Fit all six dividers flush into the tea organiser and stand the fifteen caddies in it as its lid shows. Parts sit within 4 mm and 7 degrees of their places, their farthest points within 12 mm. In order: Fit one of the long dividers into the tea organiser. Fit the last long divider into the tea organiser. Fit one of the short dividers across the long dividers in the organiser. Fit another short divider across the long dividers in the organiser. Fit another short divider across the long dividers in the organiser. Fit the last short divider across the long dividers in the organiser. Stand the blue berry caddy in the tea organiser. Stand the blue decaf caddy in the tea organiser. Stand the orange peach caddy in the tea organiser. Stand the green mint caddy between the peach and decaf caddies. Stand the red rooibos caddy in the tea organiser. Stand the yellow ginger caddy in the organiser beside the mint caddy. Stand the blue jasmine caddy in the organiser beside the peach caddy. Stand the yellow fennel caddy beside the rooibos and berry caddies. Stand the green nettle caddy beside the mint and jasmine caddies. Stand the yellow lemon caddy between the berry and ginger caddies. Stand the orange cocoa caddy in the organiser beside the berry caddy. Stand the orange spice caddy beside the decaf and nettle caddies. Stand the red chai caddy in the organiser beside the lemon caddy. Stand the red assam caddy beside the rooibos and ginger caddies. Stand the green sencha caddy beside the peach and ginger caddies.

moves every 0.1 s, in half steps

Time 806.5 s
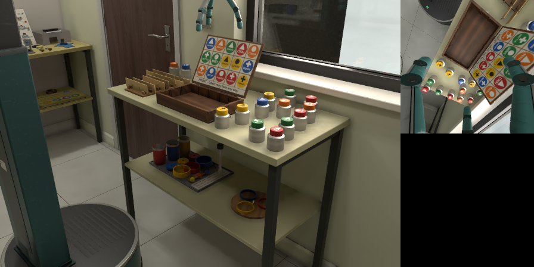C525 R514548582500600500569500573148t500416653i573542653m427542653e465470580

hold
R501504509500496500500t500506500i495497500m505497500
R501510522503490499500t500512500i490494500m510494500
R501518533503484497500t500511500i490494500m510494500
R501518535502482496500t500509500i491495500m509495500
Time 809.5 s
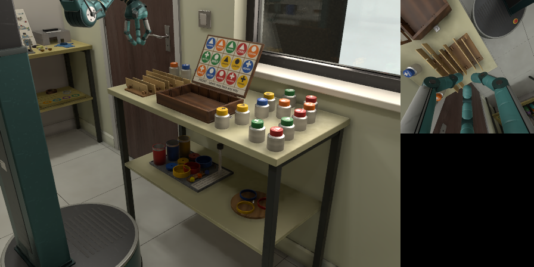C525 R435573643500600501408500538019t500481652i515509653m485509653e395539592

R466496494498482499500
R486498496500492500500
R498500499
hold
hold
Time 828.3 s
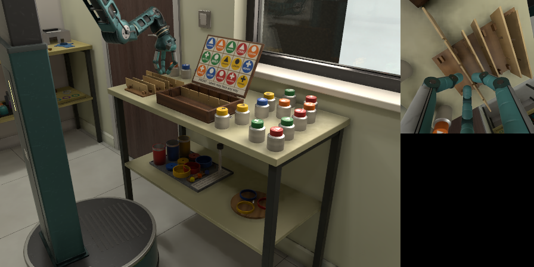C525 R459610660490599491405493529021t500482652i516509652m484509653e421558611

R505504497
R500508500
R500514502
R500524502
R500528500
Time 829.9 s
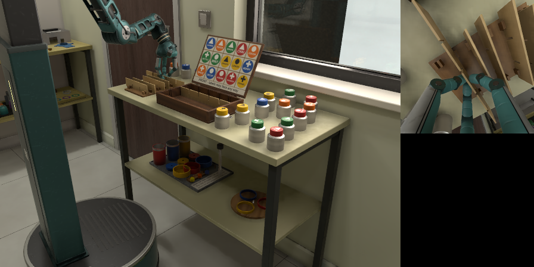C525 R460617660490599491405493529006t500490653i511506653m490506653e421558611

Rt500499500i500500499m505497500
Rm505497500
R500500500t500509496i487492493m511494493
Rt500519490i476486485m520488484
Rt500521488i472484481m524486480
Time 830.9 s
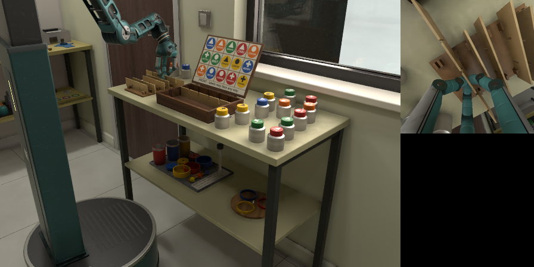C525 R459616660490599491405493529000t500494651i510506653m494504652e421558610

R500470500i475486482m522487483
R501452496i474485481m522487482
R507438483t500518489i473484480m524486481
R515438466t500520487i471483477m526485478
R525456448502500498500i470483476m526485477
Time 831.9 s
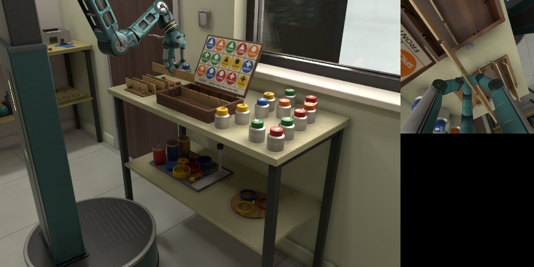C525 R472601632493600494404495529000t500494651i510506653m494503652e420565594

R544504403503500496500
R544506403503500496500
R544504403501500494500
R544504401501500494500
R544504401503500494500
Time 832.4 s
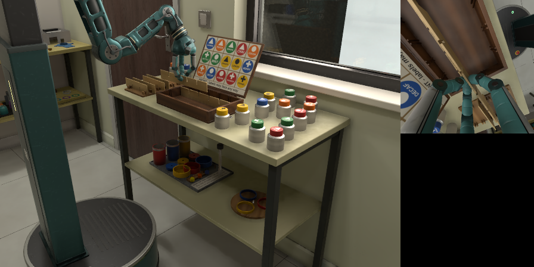C525 R484602605497600497404498529000t500494651i510506653m494503652e418569580

R544504403503500496500
R540506412503500496500
R535508425503500496500
R525510444501500496500
R516512462
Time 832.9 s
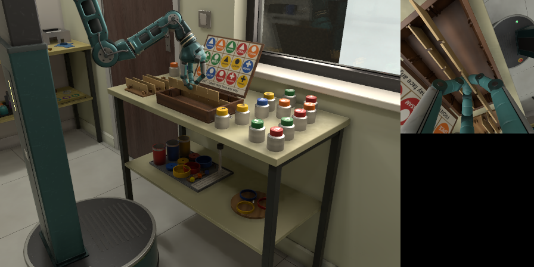C525 R493604586499600500404499529000t500494651i510506653m494503652e417569574

R508510481
hold
hold
hold
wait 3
R500500500497502504500
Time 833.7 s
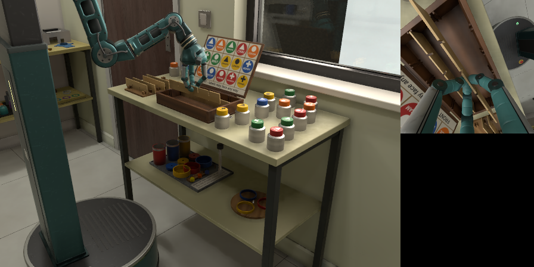C525 R494605584500600500404500529000t500494651i510506653m494503652e417570573

R500500502495502507500
R502500502492502509500
R500500500493502507500
R500500500
R498500500500500502500
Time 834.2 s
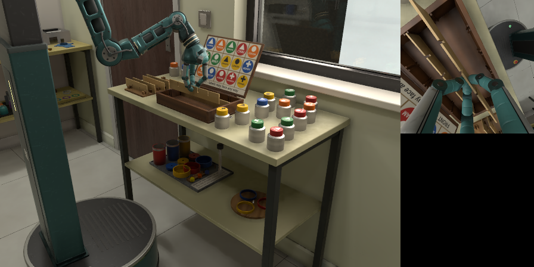C525 R494605584494600495405496531000t500494651i510506653m494503652e420569575

hold
R500500500
hold
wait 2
R500504500
R500508500
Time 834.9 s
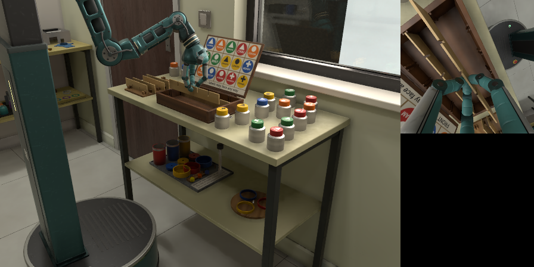C525 R494606584494600495405496530000t500494651i510506653m494503652e420569575

R500508500
R500506500
R500506500
hold
R500502500
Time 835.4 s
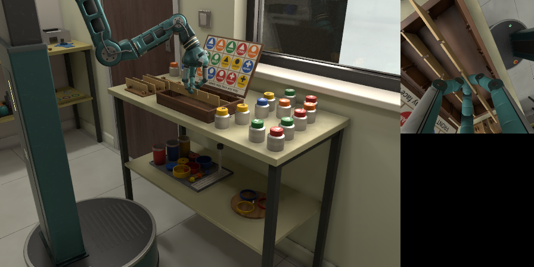C525 R494608584494600495405496530000t500494651i510506653m494503652e420569575

R500502498
hold
R502502500
R502502502
hold
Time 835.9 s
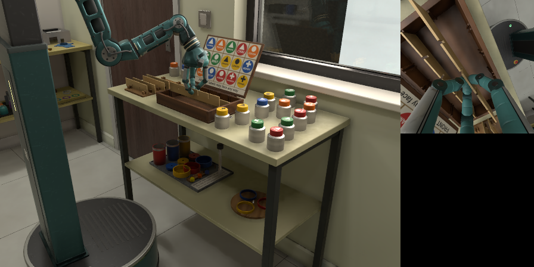C525 R494608584494600495405496530000t500494651i510506653m494503652e420569575

R498500502
hold
R498502500
R498502498
R500504498
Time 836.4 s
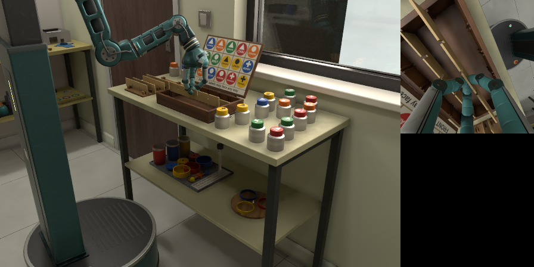C525 R494609584494600495405496530000t500494651i510506653m494503652e420569575

R502504500
R502506500
R500506500
hold
hold
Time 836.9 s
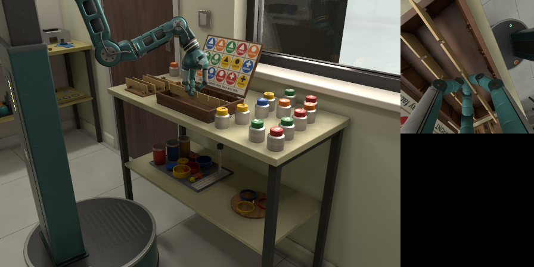C525 R494610584494600495405496530000t500494651i510506653m494503652e419569575

hold
R500504500
R500510500
R498520500
R498528500
R500526500
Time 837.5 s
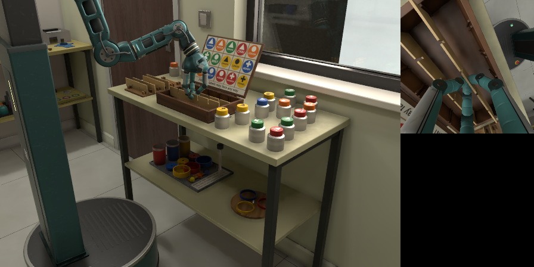C525 R494613584494600495405496530000t500494651i510506653m494503652e418569574

R500520500
R500512500
R500508500
hold
Rm526485478
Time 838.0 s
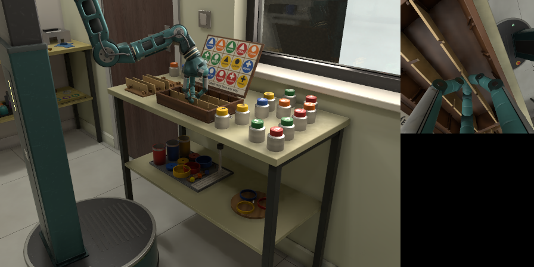C525 R494617584494600495405496530000t500494651i510506653m494503652e418569574

hold
hold
R500500500t500518489i473485480m523487481
Rt500506495i485492490m511494491
Rt500493500i500500498m496503499
Rt500488501i506503500m490506501
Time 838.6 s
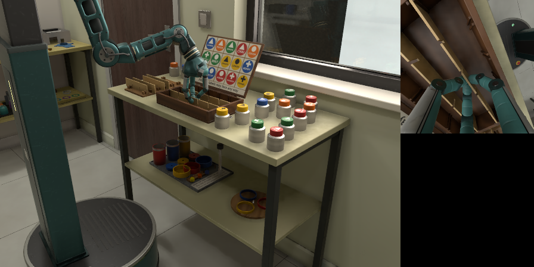C525 R494617584494600495405496530002t500492650i510506652m493504651e418569574

Rt500487502i507504500m489506501
R498494502m490506502
R493470507500496500500t500498501i502501501m497502501
R487448516500492500500t500501500
R475452536500482500500i499500500
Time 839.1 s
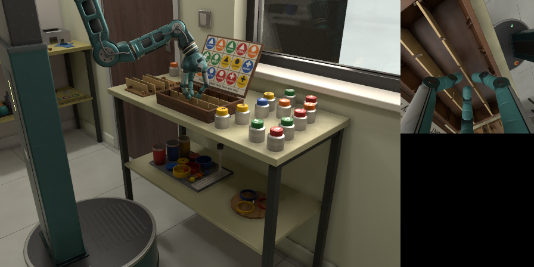C525 R492611586494600495404496528022t500480653i517510653m483510653e418569574

R461468554500474498500m501499500
R448486567502468498500
R443496574502464498500
R440500580502462498500
R437502581504462501500
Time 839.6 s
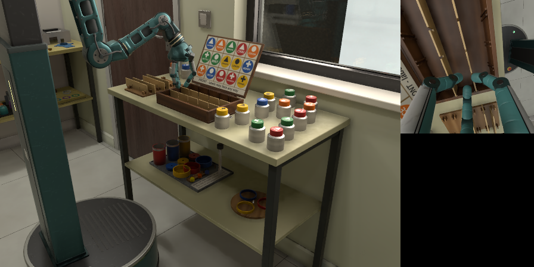C525 R481607601498600494400498502021t500481652i516509652m484509653e409571574

R437502581504460501500
R440502580504460501500
R440502580504462501500
R439502582504462501500
R440502580504462501500
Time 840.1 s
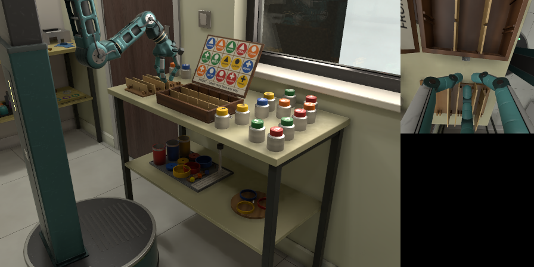C525 R463607625500600496407498463021t500481652i516509652m484509653e405571574

R440502580506462501500
R443502574506464501500
R450502568504468501500
R461508552504474501500
R473514535502482500500
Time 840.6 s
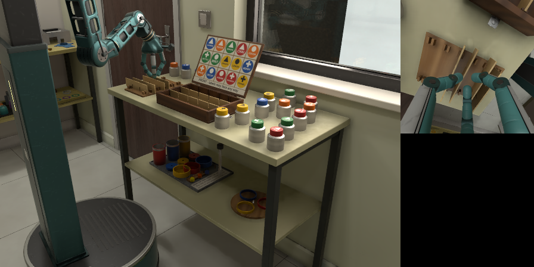C525 R449608644501600499423500437021t500481652i516509652m484509653e406571577

R486510518
R497502506502498502500
hold
hold
R500500500
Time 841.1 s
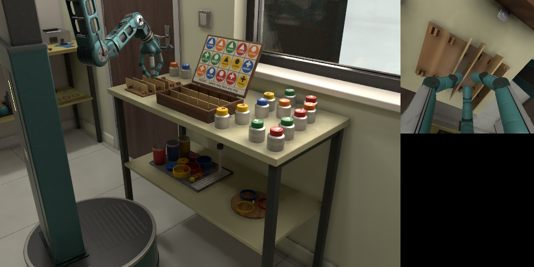C525 R447610646500600500425500434021t500481652i516509652m484509653e406571578

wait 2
R496502499500498498500
R494506499
R494508499
R498510500
R500510500
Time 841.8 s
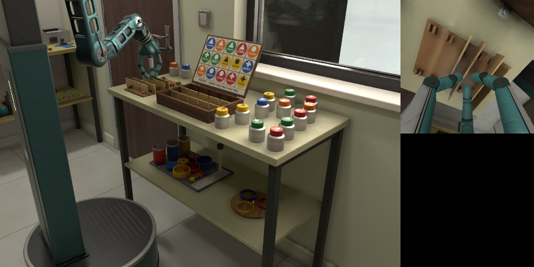C525 R446611646500600500426500433021t500481652i516509652m484509653e405571577

R500508498
R500506498
R500506500
R500506500
R500506500
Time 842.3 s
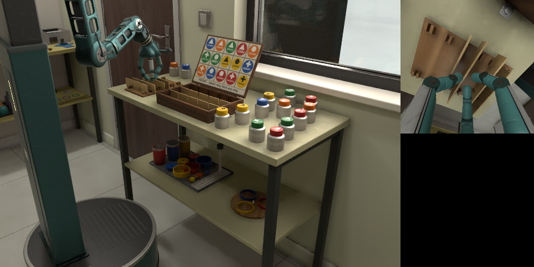C525 R446613646500600500426500433021t500481652i516509652m484509653e405571576

R502506500
R500508500
R500508500
hold
R500502500
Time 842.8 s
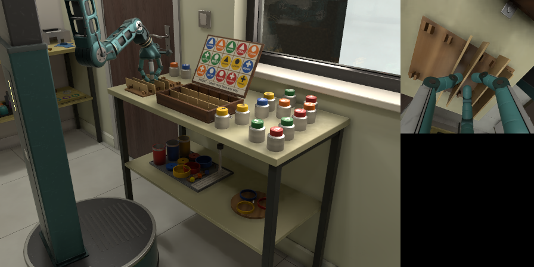C525 R446615646500600500426500433021t500481652i516509652m484509653e405571576

hold
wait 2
R500502500t500505500i496498500m505497500
R502502500
R502502502t500505500i496497500m505497500
R504500503t500505500i495497500m505497500
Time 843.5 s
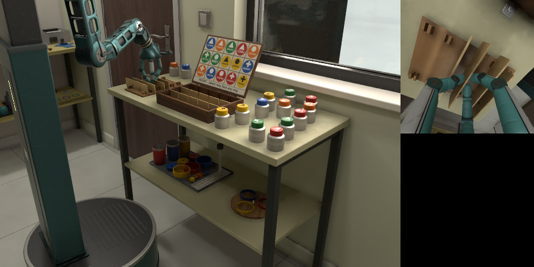C525 R446615646500600500426500433011t500486652i512507653m488507653e405571576

Rt500505500m505497500
R502500502t500501500i495497500m506497499
R502500502t500499500i495497500m506496499
Rt500506497i494497497m507496496
Rt500516492i486492490m515491489
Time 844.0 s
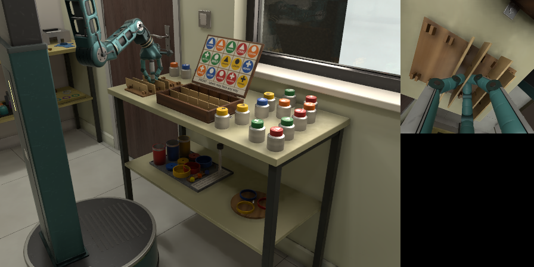C525 R447615646500600500426500433003t500487653i508504653m493504653e405571576

Rt500524486i476486480m524486480
Rt500525485i474485478m526484478
Rt500525485
R500498500m525485479
R500496500t500524485m525485479
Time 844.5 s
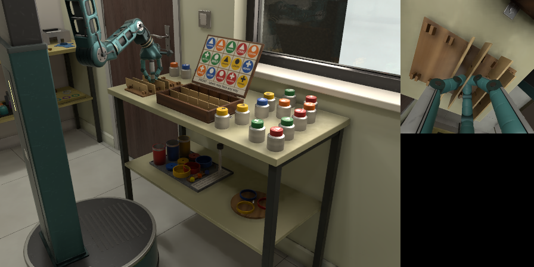C525 R447615646500600500426500433000t500489652i506503651m494503652e405571576

R500492500
R500484500
R500466500
R501450496500502502500i475485478m524485480
R511436486500508502500
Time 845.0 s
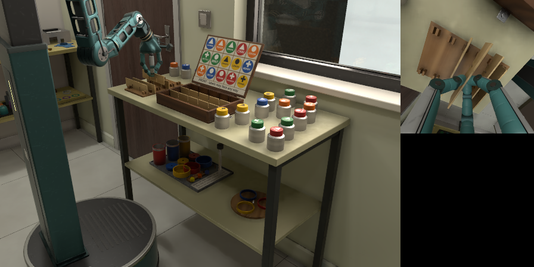C525 R447607646500600500425500434000t500489652i506503651m494503652e406570578

R524436472500516500500
R538456461500524500500i475484478m524485480
R546482450498532500500i475484478m524485480
R552498441498536500500i475486479m527485477
R555502437500538500500
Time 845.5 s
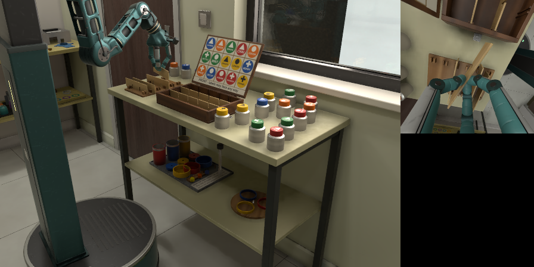C525 R458599633500600500410500456000t500489652i506503651m495503652e407570578

R557502436500540500500
R559504436498540500500
R557504436498540500500
R558502434498540498500
R557502436498540498500
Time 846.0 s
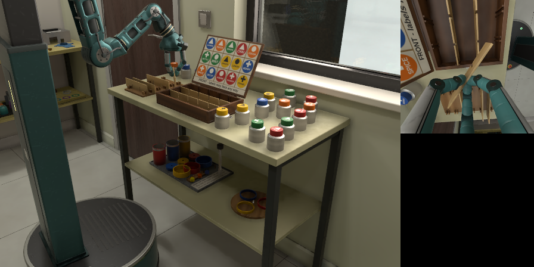C525 R474600616500600500400500491000t500489652i506503651m495503652e410570576

R559504436498540500500
R559504436500540500500
R559502436500540500500
R557502436498538498500
R557502436498538498500
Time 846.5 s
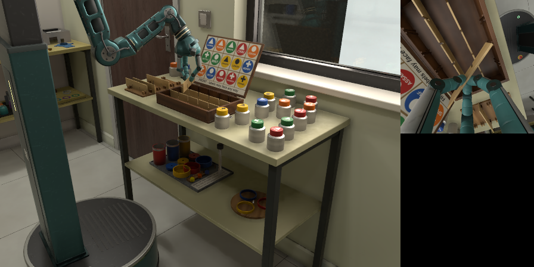C525 R489601599500600500404500528000t500489652i506503651m495503652e417569577

R557502436498540500500
R557502436498540500500
R558502434498540500500
R557502436500540500500
R554504441500536498500
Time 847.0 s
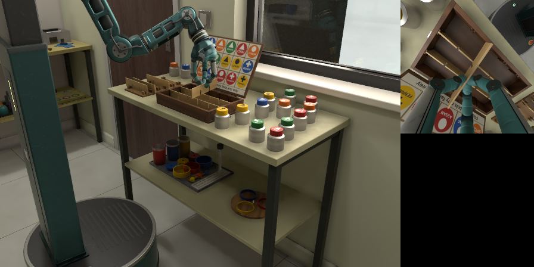C525 R505602582499600501420499561000t500489652i506503651m495503652e429566577

R547506448498532498500
R534508460498524500500
R524512472498518500500
R513510488
R505504497
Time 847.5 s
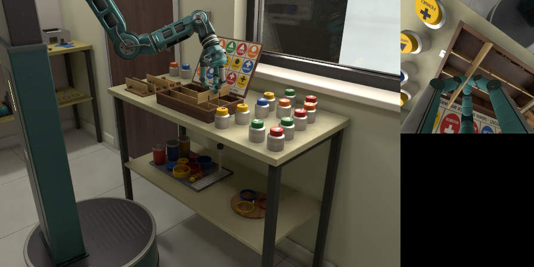C525 R512604574500600500432500573000t500489652i506503651m495503652e437563576

hold
hold
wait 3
R498502500498500498500
R498506500499500496500
R498506500
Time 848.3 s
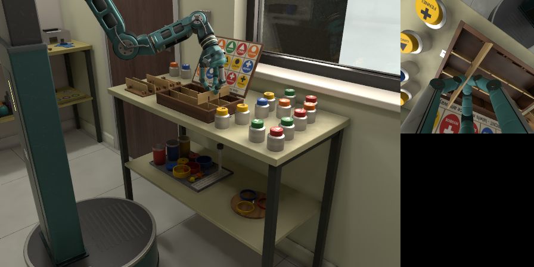C525 R512605574502600499431502573000t500489652i506503651m495503652e436564576

R500506500
R500506500
R500506500
R500504502
R500502502
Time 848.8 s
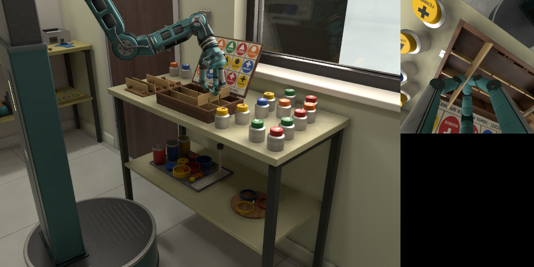C525 R512606574502600499431502573000t500489652i506503651m495503652e435564576

R500502500
R498502500
R498502498
R500500498
R502500498
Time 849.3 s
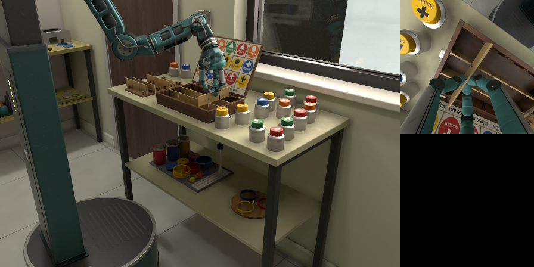C525 R512607574502600499431502573000t500489652i506503651m495503652e435564575

hold
R500502502
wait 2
R498500500
R498502500
R500502498
